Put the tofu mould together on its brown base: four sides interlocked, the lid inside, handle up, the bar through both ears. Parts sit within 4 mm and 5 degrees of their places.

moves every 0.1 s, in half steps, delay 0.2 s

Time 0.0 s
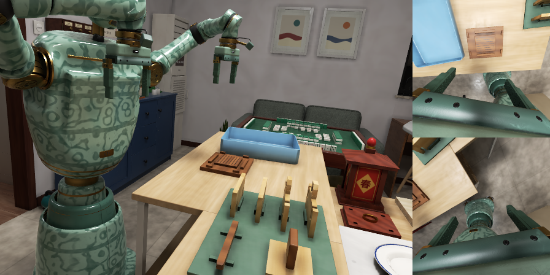C514 R449525450500600500443501418110e397479400 L517518542499600500443499418110e486468606

hold
B500500502
B499498508
B499496516
L497498500 B499495524
B498493531
B497491538
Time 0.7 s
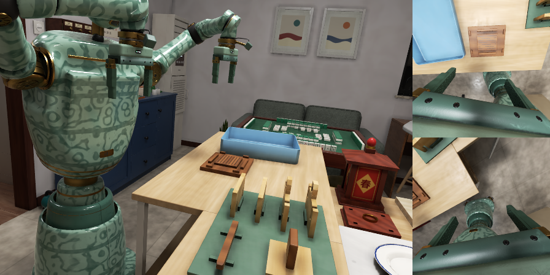C514 R452525452500600501447501415110e402479400 L515518547499600500447499415110e481468610

R496498502 B497490545
B497489552
B497487558
B497485563
B496484567
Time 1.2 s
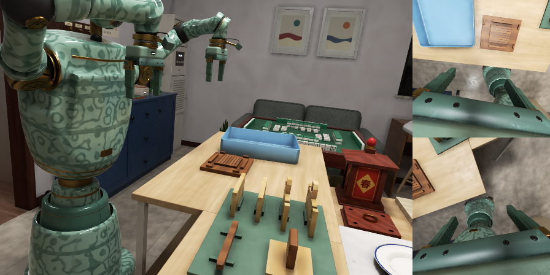C514 R459525461500600501461501408110e415479401 L507518564499600499461499408110e466468619

B496484572
B496483576
B496483578
B496482580
B496481582
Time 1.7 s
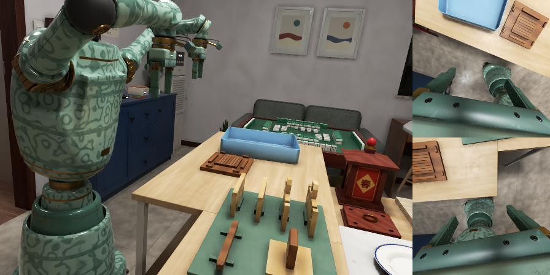C514 R468525477500600500487500401110e442479407 L487518589499600499487499401110e433468631

B495481582
B495482581
B496482581
B496482579
B496483577
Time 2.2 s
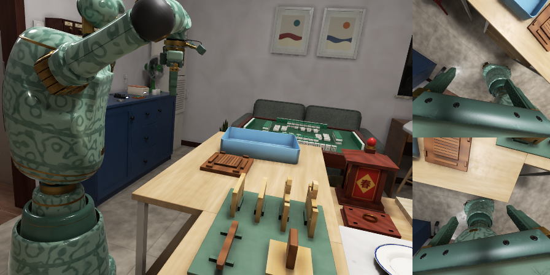C514 R473525498500600500519500402110e469479423 L456518610500600499518499402110e392468634

B496484573
B496484570
B496485565
B497487560
B497488553
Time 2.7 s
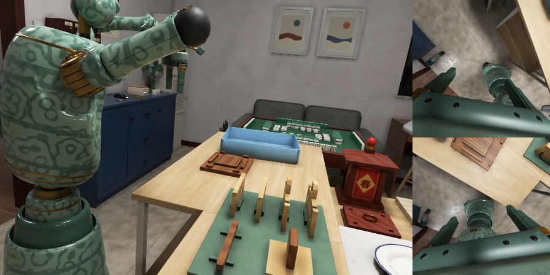C514 R471525519500600500548500412110e492479449 L420518621500600499547499412110e349468622

B497489547
B497491541
B498492534
B499494527
L500500500 B499496519
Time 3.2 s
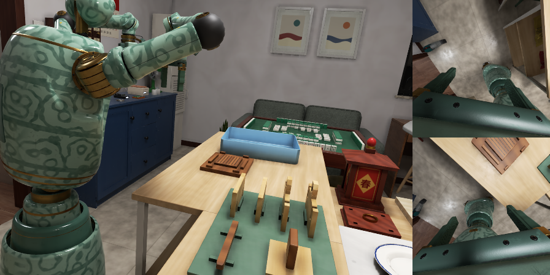C514 R467525529500600500561500421110e499479463 L401518622500600499561499421110e331468613

B499498511
hold
hold
hold
hold
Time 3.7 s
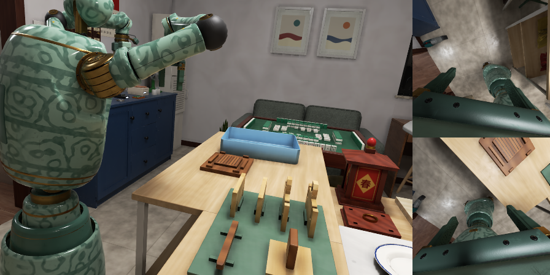C514 R466525532500600500565500424110e501479469 L395518621500600499565499424110e324468608

hold
R518496481500500500460
R541496461500502500460
R560504444500512500460
R571512434500520500462
R567514436500528500500
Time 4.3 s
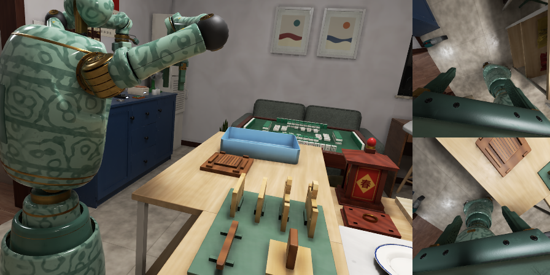C514 R470525528499600500564501424074e502480463 L395518622500600499565499424110e325468608

R558514444498534499500
R550512453498538499500
R546512458498538499500
R543512458498538499500
R543512458498538499500
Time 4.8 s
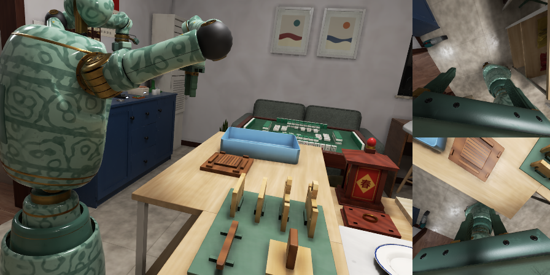C514 R487528513499600501541501409036e503486442 L395518621500600499565499424110e325468608

R544512456498536499500
R546512458500536500500
R545512459500538500500
R543512458498536499500
R543512458498536499500
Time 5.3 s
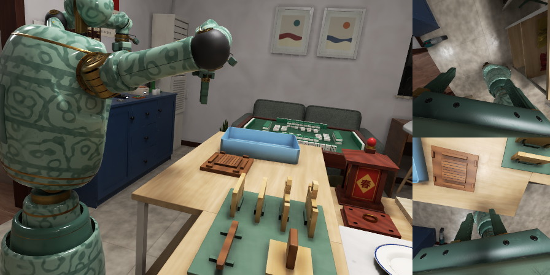C514 R501532500499600501503501400036e500494428 L395518621500600499565499424110e325468608

R543512458498538499500
R543514458498536499500
R545514459500536497500
R543514458498536499500
R543512458500536500500
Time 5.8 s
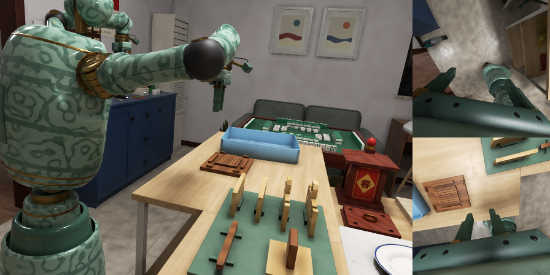C514 R513536489500600500469500405036e497499419 L395518621500600499565499424110e325468608

R543512458500538500500
R543514458498538499500
R545514459498536499500
R545514459498536499500
R542514459500536497500
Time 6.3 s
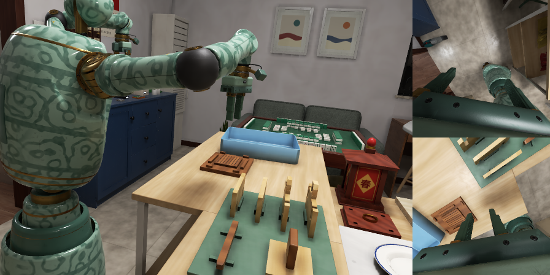C514 R524540478499600501440500420036e495503415 L395518621500600499565499424110e325468608

R542514459500536497500
R543514458498536499500
R543514458500536500500
R543514458500538500500
R543514458498538499500
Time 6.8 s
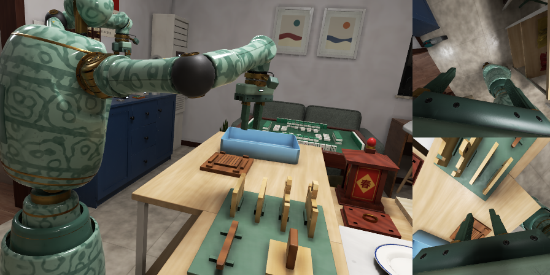C514 R538544466500600500414500449036e493507411 L395518621500600499565499424110e325468608

R542516459498536499500
R543514461500536497500
R543514458500536497500
R543514458498536499500
R543516458498536499500
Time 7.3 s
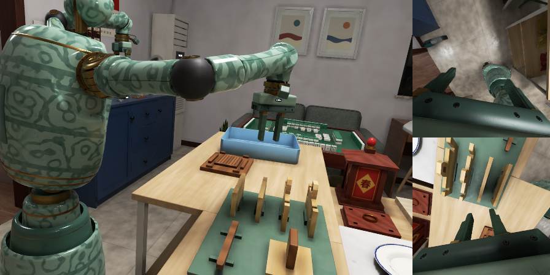C514 R550548455500600501402500482036e494508412 L395518621500600499565499424110e325468608

R545516459498536499500
R551518452500536500500e515492520
R559522445500534497500e520490530
R564526439500526497500e525494542
R564530439498514499500
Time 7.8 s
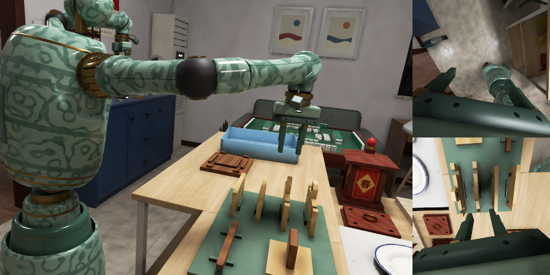C514 R564554442499600501401499517036e497506417 L395518621500600499565499424110e325468608

R547532456498506499500
R526530478
R511516491
R504504495
hold
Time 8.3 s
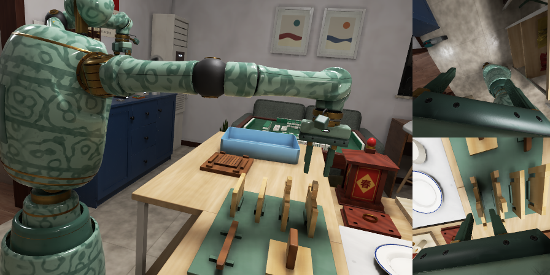C514 R576562431500600501404499527036e503508428 L395518622500600499565499424110e325468608

hold
R502514507501500498500
R504528514504500498500
R504542511
R502550504
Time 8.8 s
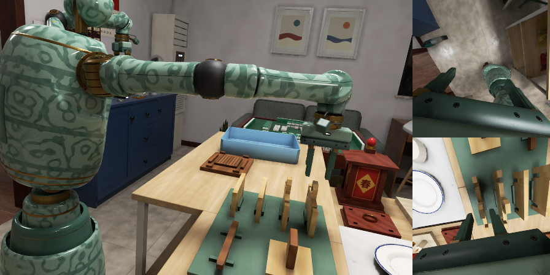C514 R577563431501600501404500527036e504509429 L395518621500600499565499424110e325468608

R500548500
R498536499
R498518499
R500504500
hold
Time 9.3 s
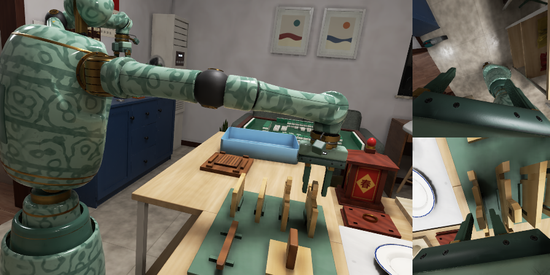C514 R577576433501600502404500527036e504514430 L395518621500600499565499424110e325468608

R500500500500500500464
hold
hold
hold
hold
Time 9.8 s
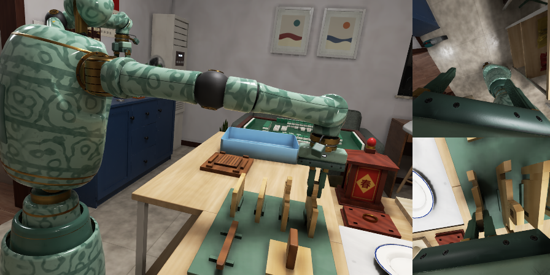C514 R577576433501600502404500527012e505515431 L395518621500600499565499424110e325468608

hold
R500472500
R500442500
R497418500
R493404505
R485402521
R474410541
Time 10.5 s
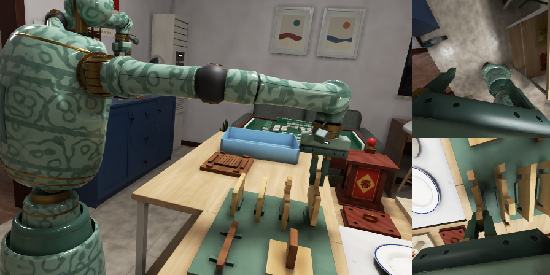C514 R577566433501600502404500527012e504510430 L395518621500600499565499424110e325468608

R461428562
R452448579
R447468588
R444482594502502501500
R443492596
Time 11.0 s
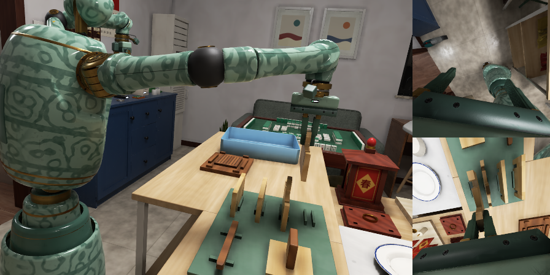C514 R569544446501600502404501527012e500501424 L395518621500600499565499424110e325468608

R441498595
R441506595
R443510596500502500500
R443514596e511496530
R441518595e514494533
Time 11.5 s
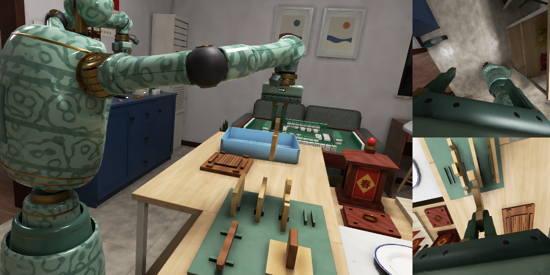C514 R554542471501600502404500528012e500501423 L395518621500600499565499424110e325468608

R443522593e515498538
R444526591
R446528593502502501500
R444530594
R444534591
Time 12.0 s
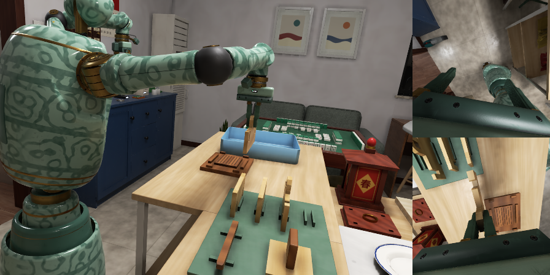C514 R539547496501600501404501529012e504501433 L395518621500600499565499424110e325468608

R444536591
R444540589
R446544586
R453548575502502501500
R463548560
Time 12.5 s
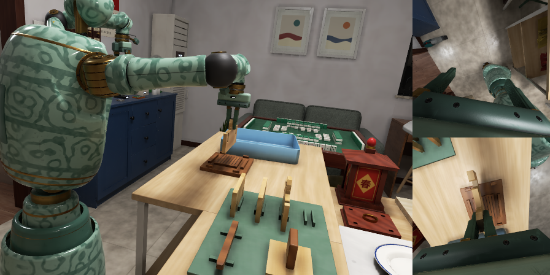C514 R523557523500600501404500530012e509505454 L395518622500600499565499424110e325468608

R476546538
R486540520
R495522506
R499506502
hold
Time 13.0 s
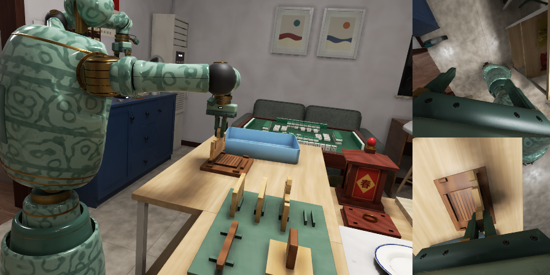C514 R517568535500600501405500531012e510510462 L395518622500600499565499424110e325468608

hold
R498500499
R498504499
R498506499500498500500
R497508500
R497510500
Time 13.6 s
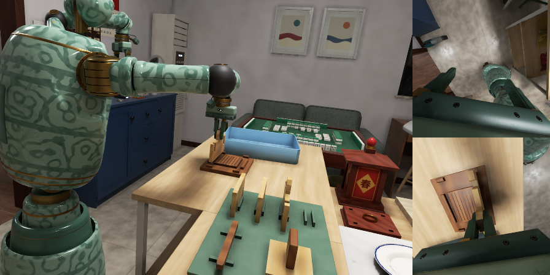C514 R516570535500600501405499531012e510511462 L395518622500600499565499424110e325468608

R498510499
R500508500
R500508500
R498508499
hold
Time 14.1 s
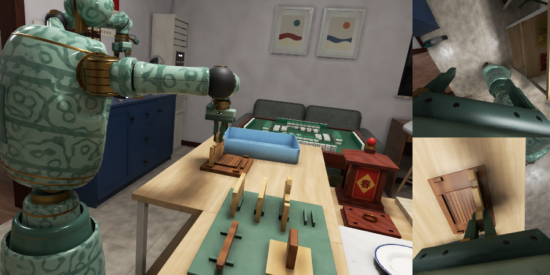C514 R516573535500600501405499530012e510512463 L395518621500600499565499424110e325468608

hold
R500500500
hold
R500500500500500500524
hold
R498500499
hold
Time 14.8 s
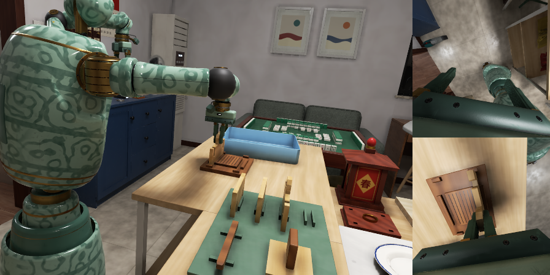C514 R516574535500600501405499530016e510513463 L395518621500600499565499424110e325468608

R498494499
R498472499
R501446496
R510424479
R518418457
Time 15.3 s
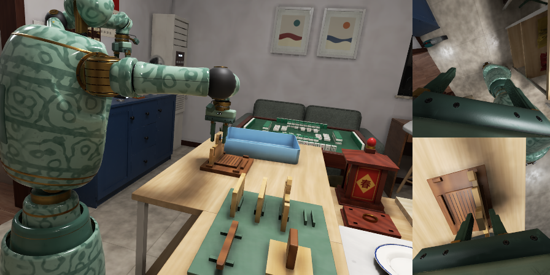C514 R516570535500600501405499530036e510510462 L395518622500600499565499424110e325468608

R528430435
R536450420
R539466410500498500500
R542476407
R543486405
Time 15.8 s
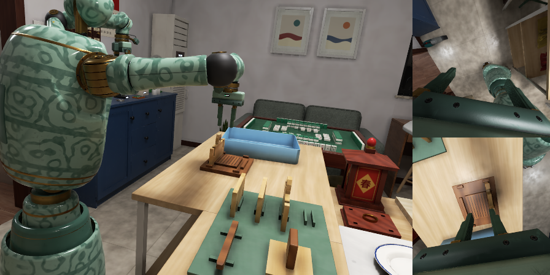C514 R522553522500600502404500530036e508502450 L395518621500600499565499424110e325468608

R543492405
R543496405497498500500
R543502403
R543504405
R543508405
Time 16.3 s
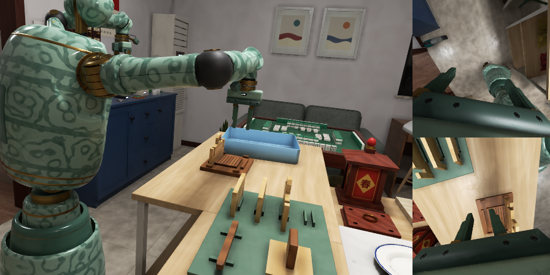C514 R534550496500600502404500528036e503503430 L395518621500600499565499424110e325468608

R543510405
R543512405
R543514405500498500500
R542516407
R542518407
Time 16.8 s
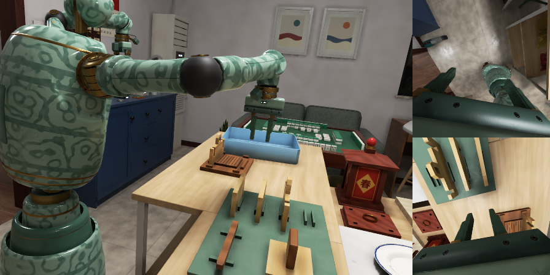C514 R546552470500600502404500528036e497507416 L395518621500600499565499424110e325468608

R542520407
R539524413
R534526422
R525528445
R514528470
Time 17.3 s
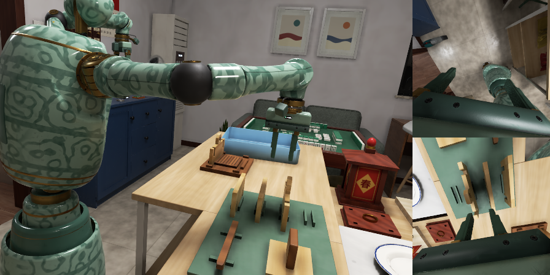C514 R558559443500600502404499527036e493511410 L395518621500600499565499424110e325468608

R506518490
hold
hold
hold
hold
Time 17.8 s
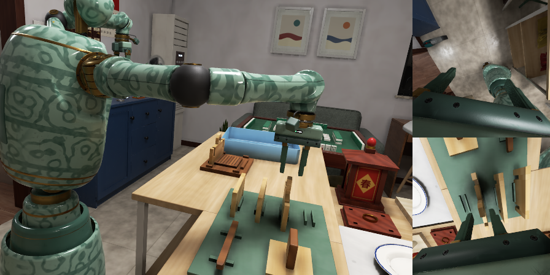C514 R561564437501600502404500527036e493511411 L395518621500600499565499424110e325468608

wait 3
R497512500
R497528500
R498540499
R500544500
R500540500
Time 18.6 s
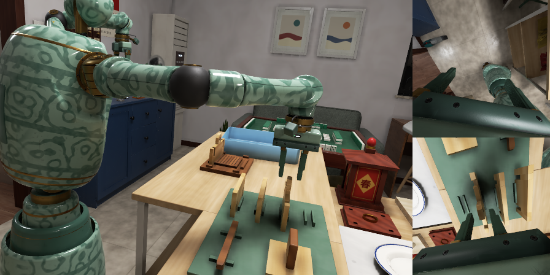C514 R561568437501600502404500527036e493512410 L395518621500600499565499424110e325468608

R500530500
R498516499
hold
hold
R500498500500500500464
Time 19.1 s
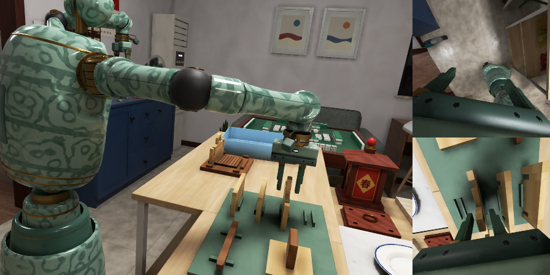C514 R561576437501600502404500527036e493514411 L395518621500600499565499424110e325468608

hold
hold
hold
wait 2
R500474500
R497448503
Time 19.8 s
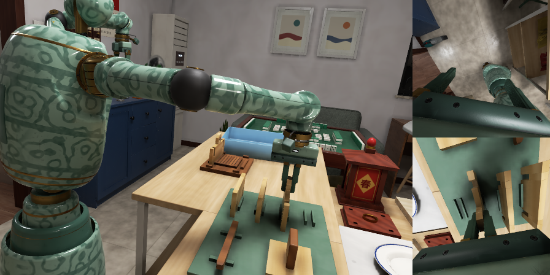C514 R561576437500600502404500527012e493513411 L395518621500600499565499424110e325468608

R493428518
R490418536e506480505
R487424562e513476516
R481440581e518476523
R478460594e520478530
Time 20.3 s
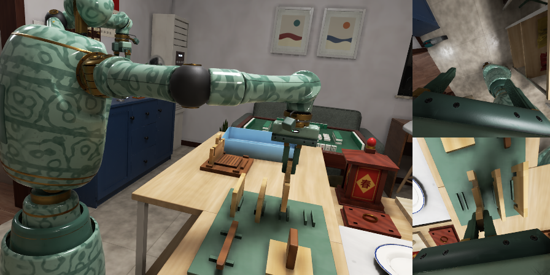C514 R560562441501600502404500527012e493511411 L395518621500600499565499424110e325468608

R478474601500502500500
R476484603
R475492604
R475498604
R475502604502502501500
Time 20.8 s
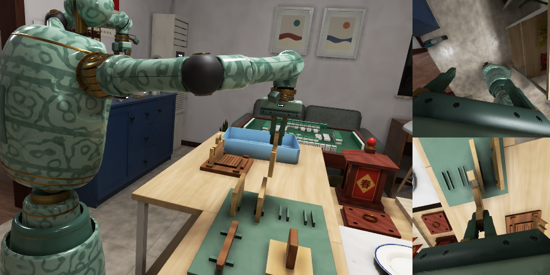C514 R554551469501600501404500528012e500504422 L395518621500600499565499424110e325468608

R476508603
R476514603
R478518601
R478520601501502498500
R477526598
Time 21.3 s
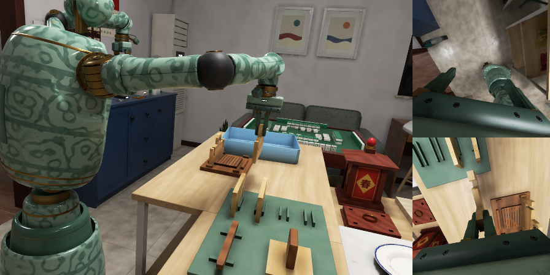C514 R548553495499600501404499529012e506503436 L395518621500600499565499424110e325468608

R477532596
R482538584
R486540567
R492542540
R496538517
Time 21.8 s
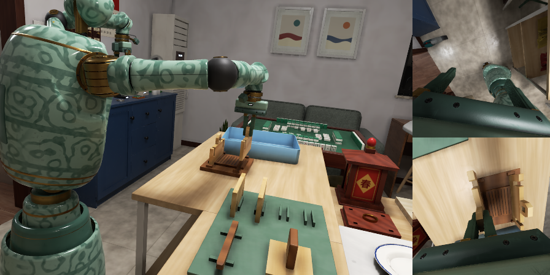C514 R541563524499600501405499530012e510508459 L395518622500600499565499424110e325468608

R499522504
hold
hold
hold
hold
hold
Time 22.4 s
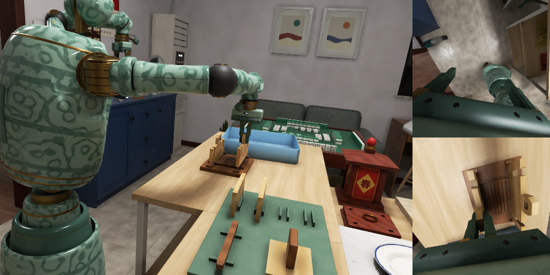C514 R541569528500600501405499530012e510511461 L395518622500600499565499424110e325468608

R500498497
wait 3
R498500499
R498504499500502500500
R498508499
R500510500
R500510500
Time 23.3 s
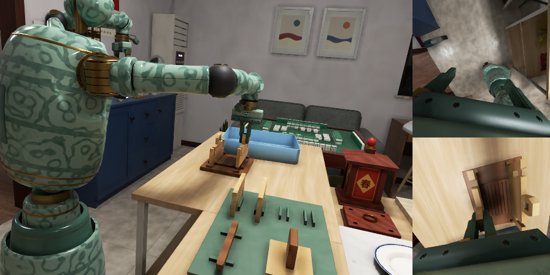C514 R541570527500600501405499531012e510511461 L395518622500600499565499424110e325468608

R498508499
R498508499
R498508499
R498506499
hold
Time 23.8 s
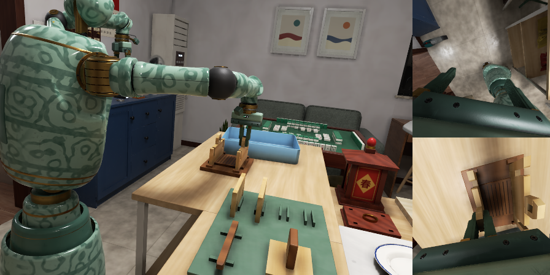C514 R541573527500600502405499531012e510512461 L395518622500600499565499424110e325468608

hold
hold
R500500500500500500524
hold
hold
R498498499
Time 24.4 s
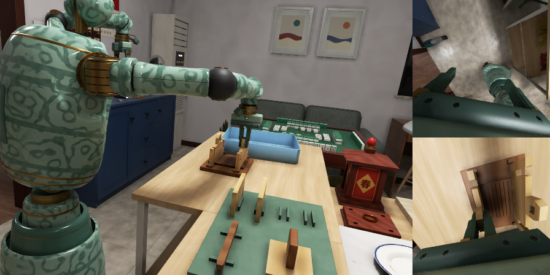C514 R541574528500600502405499531012e510513461 L395518622500600499565499424110e325468608

R498484499
R500458497
R497432487
R494418469
R492424444
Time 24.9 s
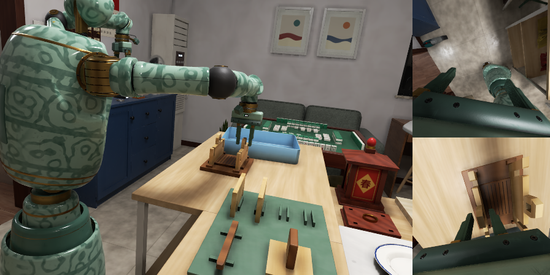C514 R541570527500600501405499531036e510511461 L395518622500600499565499424110e325468608

R489444420500498500500
R486468405
R485486396499498502500
R487498395
R485508396
